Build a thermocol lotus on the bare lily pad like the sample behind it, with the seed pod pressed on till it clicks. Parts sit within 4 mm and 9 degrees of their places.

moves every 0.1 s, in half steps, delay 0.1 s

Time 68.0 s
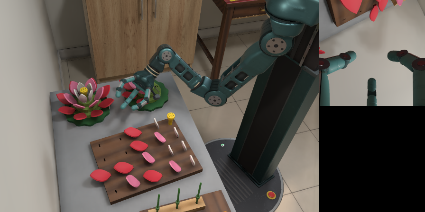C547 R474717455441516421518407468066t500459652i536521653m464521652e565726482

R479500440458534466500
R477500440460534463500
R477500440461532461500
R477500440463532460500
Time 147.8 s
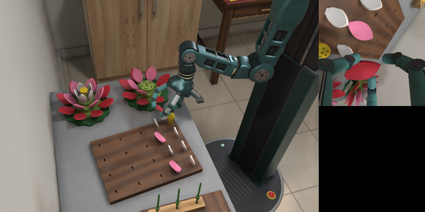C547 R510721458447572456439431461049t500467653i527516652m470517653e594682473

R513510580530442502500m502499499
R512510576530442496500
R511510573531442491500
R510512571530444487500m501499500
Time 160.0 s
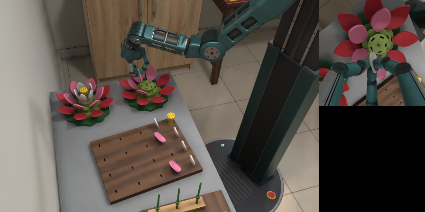C547 R484724508516599503567491426005t500490652i510506652m491505651e552666482

Rm504499498
R500502500501500502500m504499498
Rm504500499
Rm504500499
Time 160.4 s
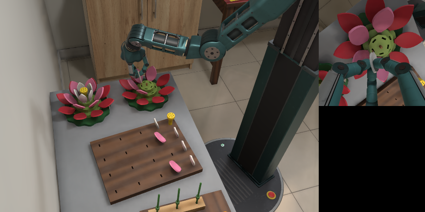C547 R484725508516599503567492426004t500490651i510506652m491505651e552666482

Rm504500499
R502506499501500497500m504500498
R502510499m504500498
R500510500i493495496m504500498
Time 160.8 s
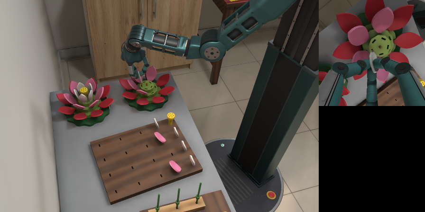C547 R485726508517599504567491426004t500490651i510506652m491505651e552666481

R498510501m504500499
R500508500m504500499
R502506499m504500499
R503506501m504500498
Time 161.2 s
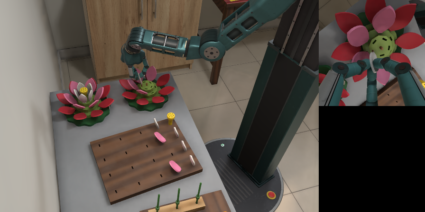C547 R484728508517599504567491426004t500490651i510506652m491505651e551666481

R501508502m504500498
Rm504500498
Ri493496497m504500499
Rm504501499
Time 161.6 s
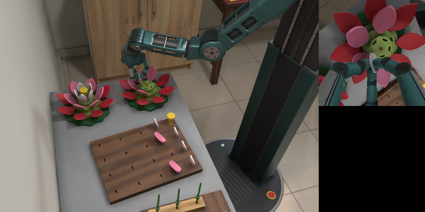C547 R484729508517599504567491426004t500490651i510506652m491505651e551666482

Rt501503499m504501499
Rm504500498
R501504497t501503499i494496497m503501499
R501510497502500499500t501502499i495496497m503501499
R500512500i496497498m501502500
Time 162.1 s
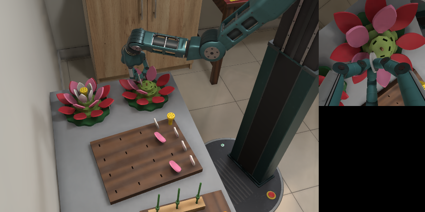C547 R485730508517598504567492426004t500490652i510506652m491505651e551666481

R500508500t500501499i497498498m501502500
R500504500i498498498m500502500
Rt500501500m501501500
Rt500503499i494496497m504500499
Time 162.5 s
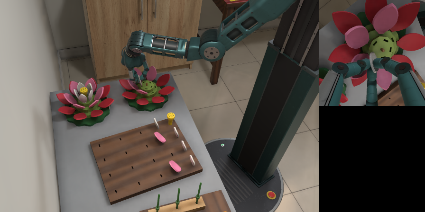C547 R485731508517598504567492426005t500490652i510506652m490506651e551666481

Ri493495496m505499498
Ri495496497m504499498
Rt500501499i499499499m501500499
R500502500t500499500i501500500m499501500
R500500500t500498500i501501500m498501500
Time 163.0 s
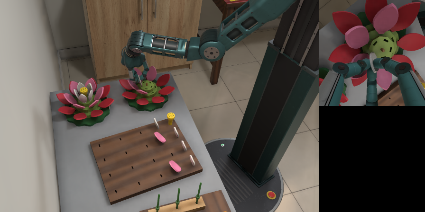C547 R485731508517598504567492426005t500490652i511506652m491505651e551666481

R500494500t500497500i502501500m497502500
R497486499t500497500i502501499m497502500
R496476495501502502500t500493500i505503500m494503501
R500468483499504504500t500488500i510506500m490506501
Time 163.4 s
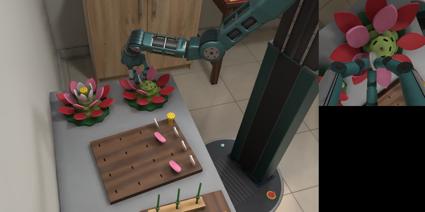C547 R484728508516599505566492426013t500486652i513508652m487507651e551666481

R506466464496510508500t500484501i514508501m486508501
R516470437495516515500t500482501i516509501m483510501
R525474415494522519500t500483501i515509501m484509501
R532480400492528524500t500489500i510506500m490506500
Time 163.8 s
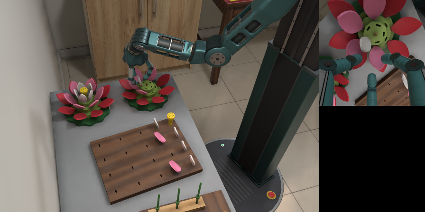C547 R487722495506600500558497419052t500465653i530517653m470517653e559671476

R534484393490530525500
R535492390492530524500
R535498390492530524500
R536502392490528525500
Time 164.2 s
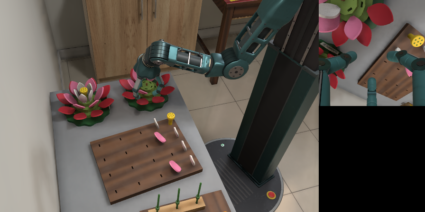C547 R494719471485599495538501408063t500460653i535520652m465520652e573677468

R535506394490528525500
R533512401492526524500
R530518411493524522500
R527522425491520518500
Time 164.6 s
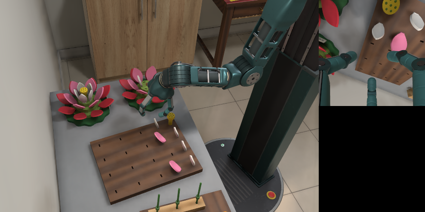C547 R501722449466594494519501402064t500460653i535520652m465520652e582680464

R521526440493518515500
R516530456495512510500
R511530471496508506500
R505524485
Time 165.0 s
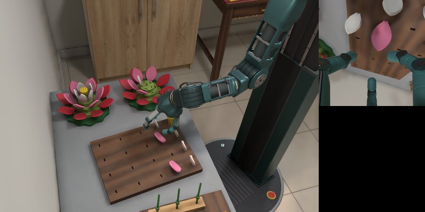C547 R505728439457590495509498400064t500460653i535520652m465520652e585680462

R502516493
R501508497500500500500
hold
hold
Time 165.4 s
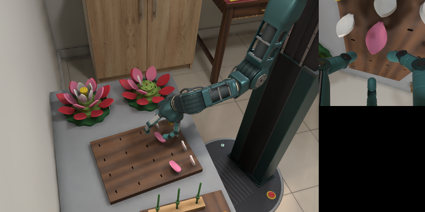C547 R505730438457590495508498400064t500460653i535520652m465520652e585680462

hold
R500510500
R500520500
R501532502
R501540502
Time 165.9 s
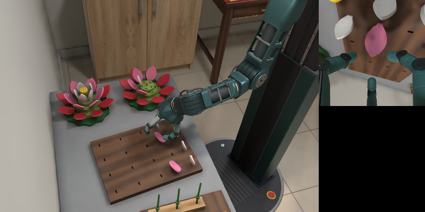C547 R505733438457590495508498400064t500460653i535520652m465520652e585680462

R503540501
R502534499
R500526500
R500516500
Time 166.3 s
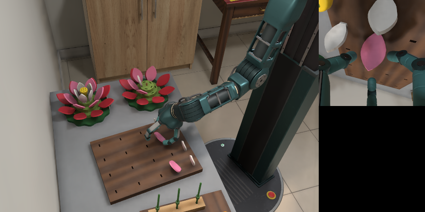C547 R505741438457590495508498400064t500460653i535520652m465520652e585680462

R500508500
hold
hold
Rt500503500i498499500m502499500
Rt500505500i496497500m504498500
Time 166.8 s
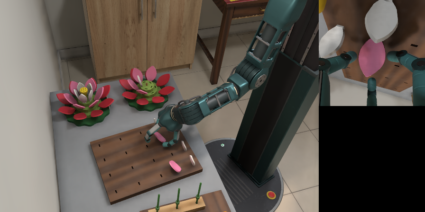C547 R505743438457590495508498400063t500460653i535520652m466520652e585680461

Rt500505500
Rt500504500i496497500m504498500
Rt500502499i497498499
Rt500506498i493496498m506497498
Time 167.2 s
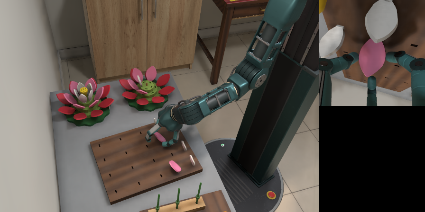C547 R505743438457590495508498400055t500464653i532519653m470517652e585680461

hold
R503500501497500503500t500507499i492495498m505497499
R507498502496500508500t500506499
R505494502m502499500
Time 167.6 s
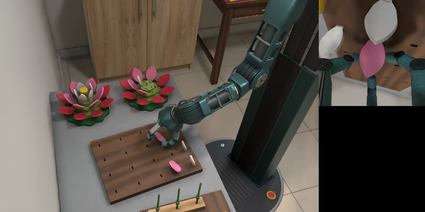C547 R506743438455589493508497400049t500466652i531518652m475514651e587680463

R500492500
R500486500
R500478500
R500470500
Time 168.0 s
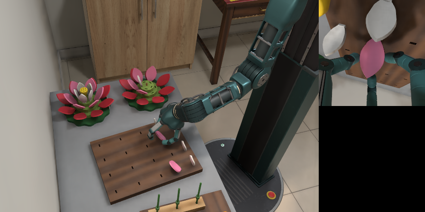C547 R506739438454589493509497400047t500467652i530517652m476514651e587680463

R501464502498502501500t500504499i495497498m499500500
R500462506492508503500t500503499i496498499m499501500
R500462511487518505500m498501500
R500466519478530510500
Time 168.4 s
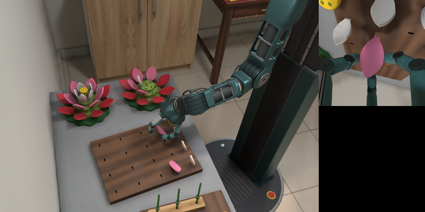C547 R506731440452587491502491400047t500467652i529517652m475514651e588681464

R502472525472540512500t500504499i495497499m500500501
R503478527469546513500m501499500
R502480529467548514500t500506499i493496498m503498499
R502484529468550511500
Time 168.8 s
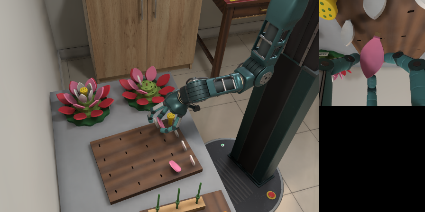C547 R506725445440579490472467410046t500468652i529517652m475514651e592681468

R501484527470552511500t500504499i495497499m501500500
R501488527470554513500t500503499i496498499m498501501
R501488527470554513500t500502499i497498499m497502501
R501488527472554510500t500501500
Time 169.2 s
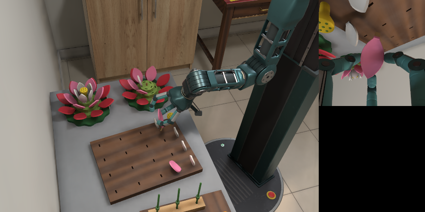C547 R506722452431572499444445438046t500468652i529517652m475514651e595682470

R501490527474556509500i498499500m498501501
R501492527475556507500t500501500m498501501
R500492525475556507500
R500492525475556507500
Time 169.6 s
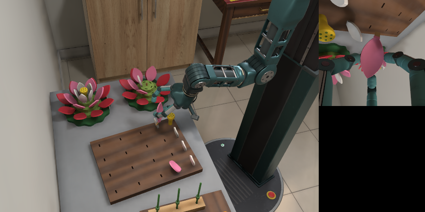C547 R506720458429569515429433477048t500467652i529517653m473516652e594682470

R499492526475558507500i499499499
R499492526477558506500t500501500m499501500
R499494526476558504500
R499494526475558502500
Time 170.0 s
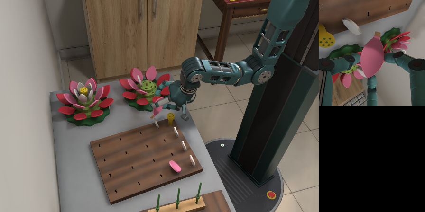C547 R507718464437571532432430522050t500467653i530517652m472516652e592681470

R499494526477558502500
R499494526478558499500
R499496526478558499500
R497496527477558500500
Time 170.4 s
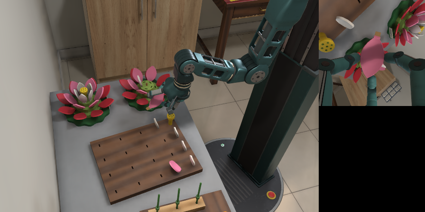C547 R507718470454577544451437560050t500467653i530517652m472516652e586681469

R497498529476558498500i498499500
R497498529477558495500
R497498529477556495500
R497498529477556495500
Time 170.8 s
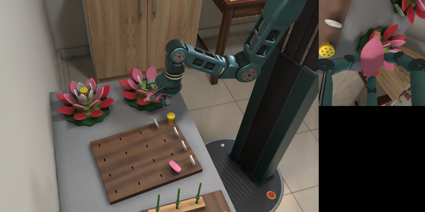C547 R507717476476586545482451585050t500467653i530517653m472516652e580679471

R497500529475558494500
R497500529474558492500
R498500530476556492500
R498502530473554490500
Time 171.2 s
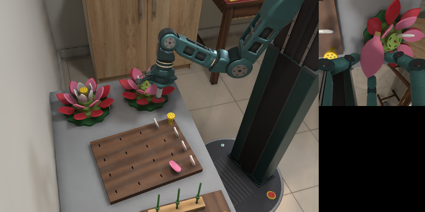C547 R507718482499595533520468593050t500467653i530517653m472516652e574678475

R500504530473554490500
R499506532473554488500
R499508532471554489500
R499508532471552489500
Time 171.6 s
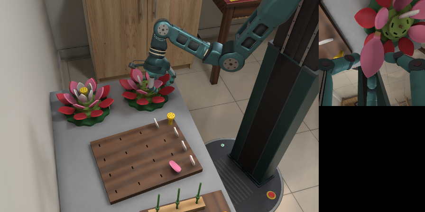C547 R507719489516598508555485582050t500467653i530517653m472516652e569676481

R501512532470552487500
R500514530470548487500
R501518527471542489500
R500520525476538492500
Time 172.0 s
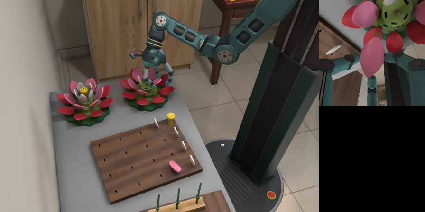C547 R507722494523595478580494560050t500467653i530517653m472516652e567674489

R501524521478532493500
R501528515483524493500
R500528513487518494500
R500524506493510498500
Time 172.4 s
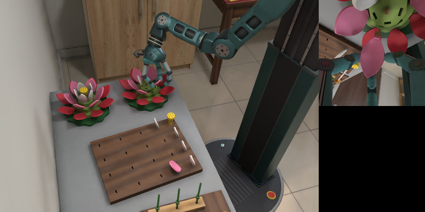C547 R507728498522589460590497543050t500467653i530517653m472516652e566672494

R501518502498504501500
R502510499
hold
R500500500
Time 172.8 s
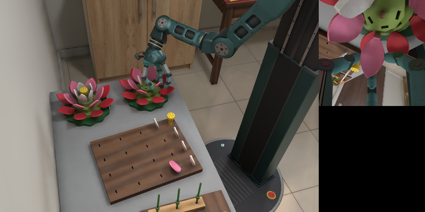C547 R507730498521589459591497541050t500467653i530517653m472516652e567672494

hold
hold
R497504499499500496500
R496510499498502494500
R497510499
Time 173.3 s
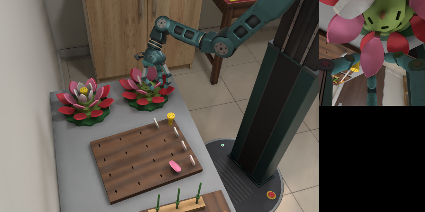C547 R507731498523588458591495541050t500467653i530517653m472516652e565671494

R500510500
R500508500
R500506500
R500506500
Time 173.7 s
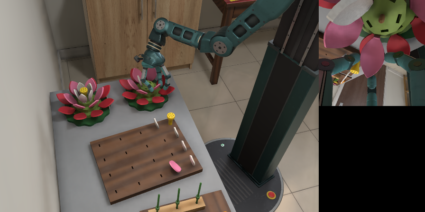C547 R507733498523588458591495540050t500467653i530517653m472516652e565671495

R500508500
hold
hold
hold
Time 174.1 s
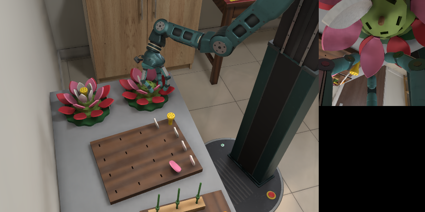C547 R507734498523588458591495540050t500467653i530517653m472516652e565671495

R500504500
R502510499
R502512499
R500510500
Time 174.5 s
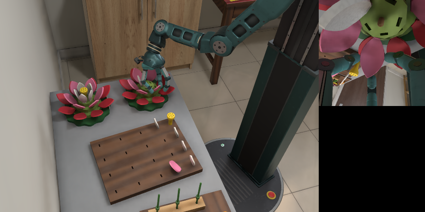C547 R507736498523588458591495540050t500467653i530517653m472516652e565671495

hold
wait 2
Rt500501500i499500500
R500502500t500499500
R500500500i501500500m499501500
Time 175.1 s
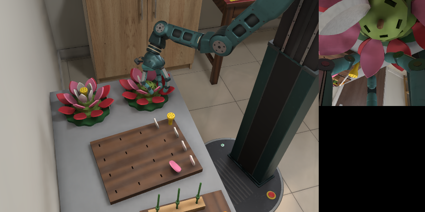C547 R507736498523588458591495540051t500467653i530517653m472516652e564671495

R500494500t500498500i502501500m498501500
R500482500t500498500i503502500m497502500
R499470498t500497500m497502500
R502454493501496502500t500496500i503502500m497502500
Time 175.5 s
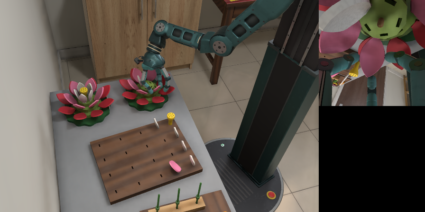C547 R507734498523588458591495540056t500464653i532519653m470518652e565671495

R503444484501490504500i501501500
R502446459501474508500m498501500
R506456432500458511500
R508468414501446515500
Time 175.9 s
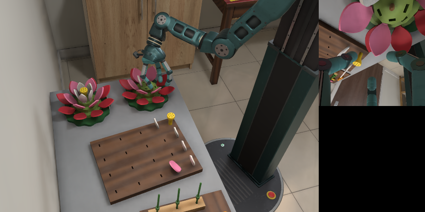C547 R507723491524590463585499553061t500461653i534520653m467519652e566673490

R507478406500442517500
R511486405500440517500
R511490405500440517500
R509496406500440517500
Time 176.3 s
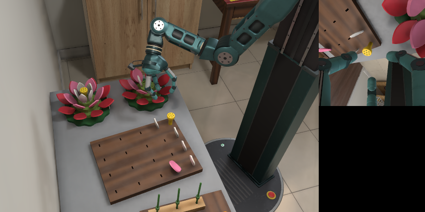C547 R510718471526593475553507584062t500461653i534520653m467519652e566675481

R510500403500440517500
R511502405500442517500
R511504405500440517500
R511508405500440517500
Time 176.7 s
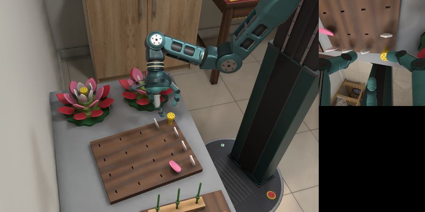C547 R512718451522597488509511599062t500461653i534520653m467519652e565675472

R510510407498442518500
R510514407498442518500
R512516407500442517500
R511520411500444517500
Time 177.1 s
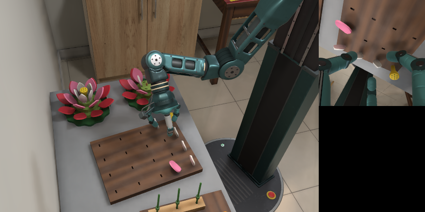C547 R514721430513599496462509592062t500461653i534520653m466519652e563673463

R509524418500448517500
R511526428501454515500
R508526440500460511500
R507530453499470509500
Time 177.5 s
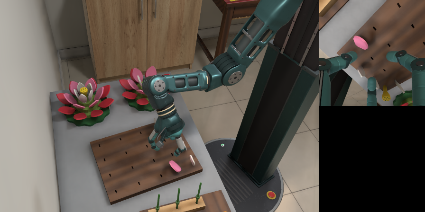C547 R516727413502600499430502571062t500461653i534520653m466519652e562670453

R505530466500478506500
R504526482499488504500
R502518493499496503500
R499510498
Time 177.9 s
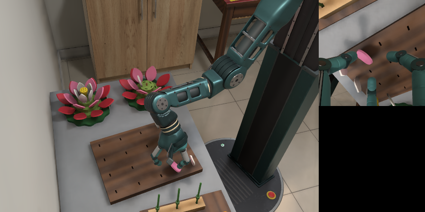C547 R517733407498600499420498561062t500461653i534520653m466519652e561669450

hold
hold
hold
R500510500500498500500
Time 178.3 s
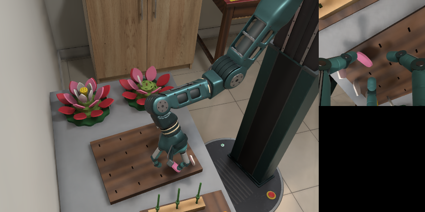C547 R517733406497600499420499561062t500461653i534520653m466519652e561669450

R501524502
R501534502
R503538501
R502532499
